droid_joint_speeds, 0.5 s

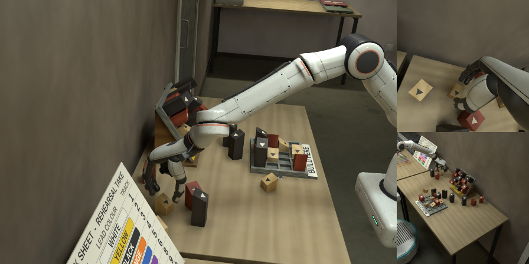R joints -10 40 83 -53 40 60, 803 59 70, 0 0 -100, 87 -50 0, 56, tips 22 27 177, 34 104 178, 9 105 178, -14 57 94, -31 56 85. Torso joints 508. Base. Camera 698 1163 814, 1 -90 -44, -100 -4 6

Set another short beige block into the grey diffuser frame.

[0.00, 0.09, 0.02, -0.09, -0.10, 0.16, 0.72, 0.001, 0.016, 0.000, 0.000, -0.023, 0.000, 0.000, -0.018, 0.002, 0.000, 0.000, 0.000, 0.000, 0.000, 0.000, 0.000, 0.000, 0.000, 0.000]
